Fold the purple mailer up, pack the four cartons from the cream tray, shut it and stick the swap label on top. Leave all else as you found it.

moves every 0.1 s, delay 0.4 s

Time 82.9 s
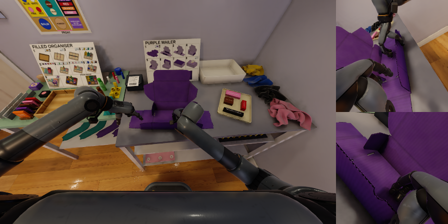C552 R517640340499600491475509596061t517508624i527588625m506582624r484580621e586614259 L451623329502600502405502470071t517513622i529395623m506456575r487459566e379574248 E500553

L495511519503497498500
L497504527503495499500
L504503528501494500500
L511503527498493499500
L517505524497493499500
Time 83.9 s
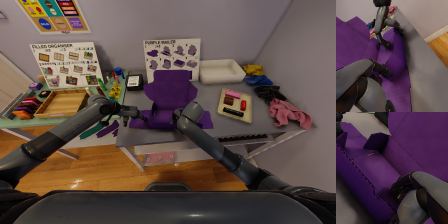C552 R517640339499600491475509596061t517508624i527588625m506582624r484580621e586614259 L459636340505600500407504463071t517513622i529396624m506456575r487459566e387586257 E500553

L524504488494500500500i500498499
L518504487495500500500i500501500
L512503487497500500500i500503501
L506502491498500499500i499505502
L502502497i499506502
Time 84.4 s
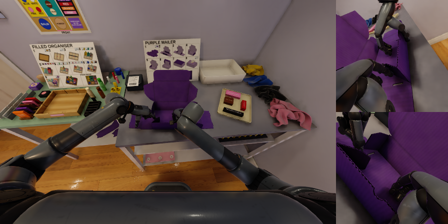C552 R517640339499600491475508596061t517507624i527588625m506582624r484580621e586614259 L474638338505599490409501459071t517513622i529395623m506456575r487459566e393592264 E500553

Li499506502
L500501502i499505501
L494499509501500501500i499504501
L487495517503500501500
L482486517504500500500
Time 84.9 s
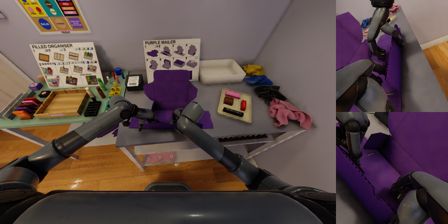C552 R517640339499600491475509596061t517507624i527588625m506582624r484580621e586614259 L477639334506599487409500458068t517513622i528401625m506456575r487459566e394593263 E500553

L480475513505499499500i500499500
L483465507504497500500i501492498
L487459501502496500500i501491498
L493471500500497500500i501492498
L498490501
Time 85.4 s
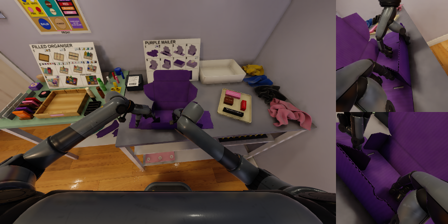C552 R517640339499600491475509596061t517507624i527588625m506582624r484580621e586614259 L470632340506600493409503458066t517513622i528405626m506456575r487459566e391589263 E500553

Rt500501500 L500499502
L501501502
L500501502
R501511498497500499500 L487499511497495498500
R501512497498500499500 L471495523493488496500
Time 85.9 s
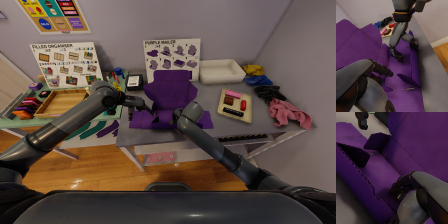C552 R517640339499600491475509596061t517507624i527588625m506582624r484580621e586614259 L466620340506600495411503454071t517513622i529395624m506456575r487459566e387584262 E500553

R501512498499500499500 L463493529491484495500
R501512498500500499500 L462493530491484495500
R501512497500500500500 L464493529491485495500
R501512497499500500500 L468494529491484495500
R501511498498500499500 L481500528490485497500
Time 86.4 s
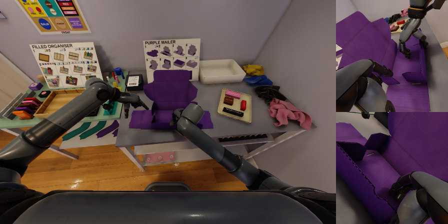C552 R517640339498600494475506597061t517507623i527587625m506582624r484580621e586614258 L456618347513599488419503441071t517513622i529395624m506456575r487459566e387582263 E500553

R501511498 L498507526489486498500
L511512525487486499500
L517514524487487500500
L525512518491490500500
L532508511495493500500
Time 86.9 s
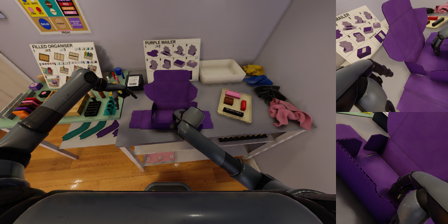C552 R517641339498600498475501597061t517507623i527587625m506582623r484580621e587614255 L444616362526593475439496421071t517513622i529395624m506456575r487459566e390581271 E500553

L537504505498497500500
L538502502499499500500
L527500496
L513497490
L504497486
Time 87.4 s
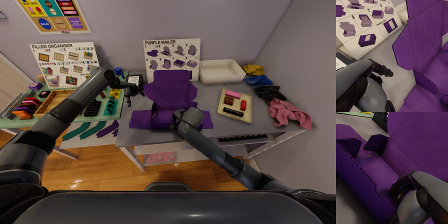C552 R517641339497600498475501597061t517507623i527587625m506582623r484580621e587614255 L459621369531588465453483414071t517513622i529395624m506456575r487459566e399584282 E500553

L501496487
L500497488
L501497489
L501498493
hold
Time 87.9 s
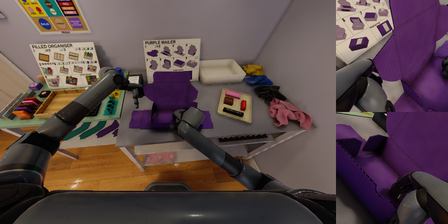C552 R517641339497600498475501597061t517507623i527587625m506582623r484580621e587614255 L467619363531588465453483413071t517513622i529395624m506456575r487459566e398585280 E500553

L499502506
L498504512
L492505515
L482504516
L468503512501501500500
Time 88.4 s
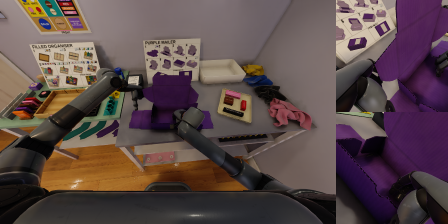C552 R517641339497600498475501597061t517507623i527587625m506582623r484580621e587614255 L467618360531588465453483413071t517513622i529395624m506456575r487459566e397585278 E500553

L457503506502502501500
L461501498504506501500
L473498491508511501500
L483497488510514502500
L487497487509514502500
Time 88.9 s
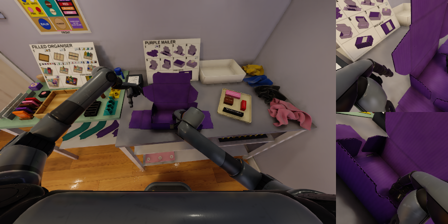C552 R517641339497600498475501597061t517507623i527587625m506582623r484580621e587614255 L453620366530589466452484414071t517513622i529395624m506456575r487459566e395583278 E500553

L488497488509513502500
L488497489509513501500
L488496489509514501500
L489496489509513502500
L493498493505509501500
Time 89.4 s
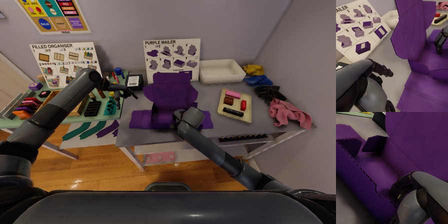C552 R517641339497600498475501597061t517507623i527587625m506582623r484580621e587614255 L442618360521595477433496426071t517513622i529395624m506456575r487459566e389581270 E500553

hold
hold
L501501502500500500500
hold
Lt500498501i500502501
